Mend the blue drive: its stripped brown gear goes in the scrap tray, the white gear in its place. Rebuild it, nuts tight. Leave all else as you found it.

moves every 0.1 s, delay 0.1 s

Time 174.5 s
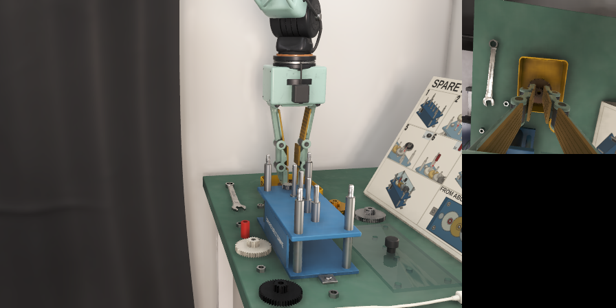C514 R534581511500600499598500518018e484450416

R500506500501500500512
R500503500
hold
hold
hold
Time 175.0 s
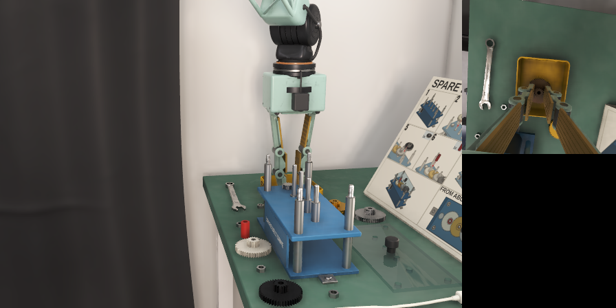C514 R534583511500600500598500518030e484450416

hold
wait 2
R500492500
R500482500500501500500
R500467499500503500500
R499458497499507500500
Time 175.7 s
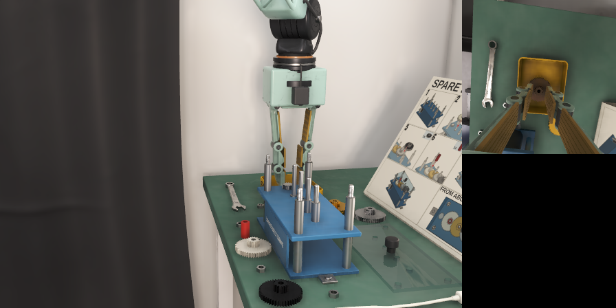C514 R534576511500600501599500516030e484446414

R497452490499515500500
R493452482499522500500
R489454470500525500500
R486456462499526501500
R484460454499526501500
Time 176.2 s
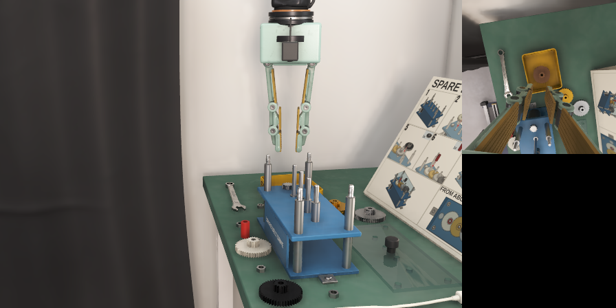C514 R530553500501600502598499480030e479419404

R483465449498527501500
R481476446498528502500
R480488445498529502500
R480499445497529502500
R480503446497529502500
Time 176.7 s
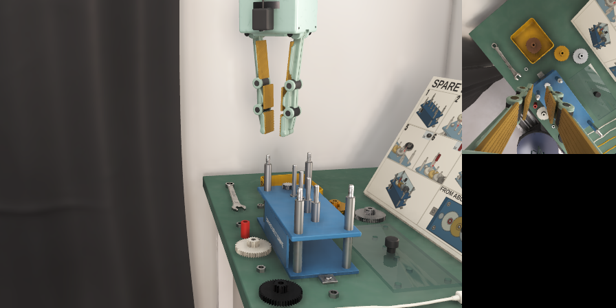C514 R521543473501600503576501435030e473391386

R481514446497529502500
R482527447498528502500
R483540453498527501500
R486546461498525501500
R491548475498518501500
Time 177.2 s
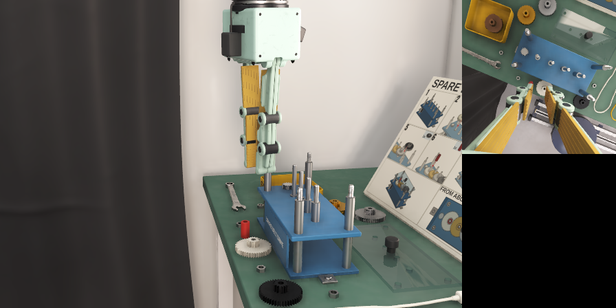C514 R513557448501600502535502406030e472384379

R495548487498509501500
R498540495498503501500
R499528499
R501514500
hold
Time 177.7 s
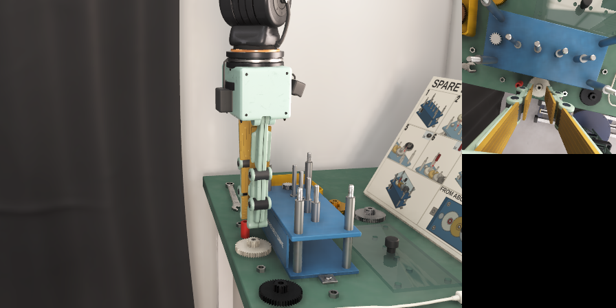C514 R512575444500600500527500404030e477394386

hold
hold
R500509500
R500518500
R500521500
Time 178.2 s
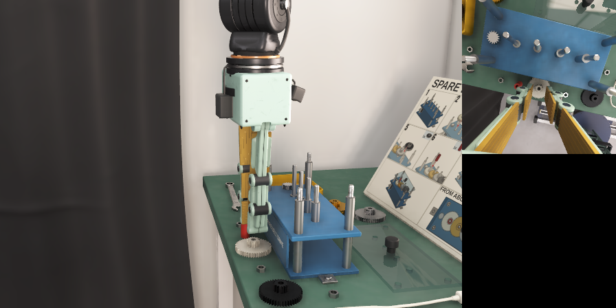C514 R512578444500600500527500404030e478396387

R500516500
R500510500
R500506500
R500503499
hold
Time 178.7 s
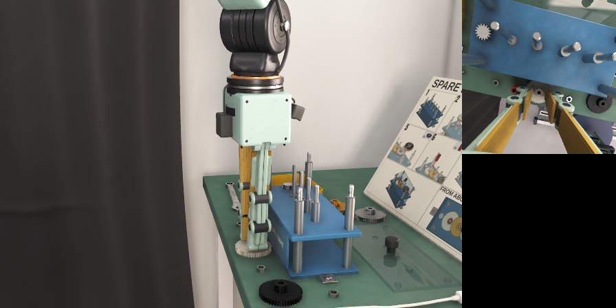C514 R512584444500600500527500404030e479400390

hold
R500500500500500500470
hold
hold
hold
hold
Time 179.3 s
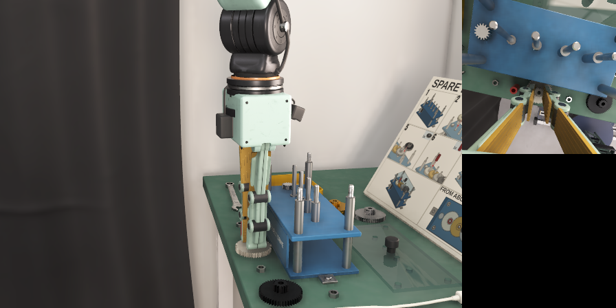C514 R512584444500600500527500404017e479400389

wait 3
R498492500
R497482500
R495467500
R496458500
R497453499499499500500
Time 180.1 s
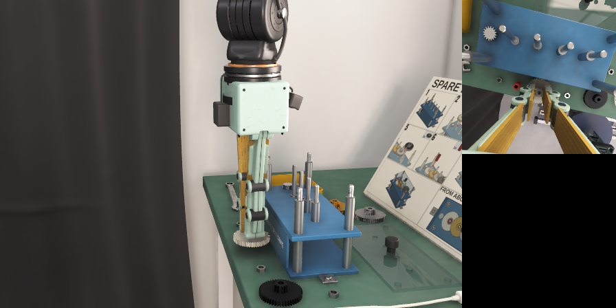C514 R511575444500600501527501404017e475391384

R499452500499496501500
R503452503499484501500
R507453506499471501500
R513462513499462500500
R519471518499459500500
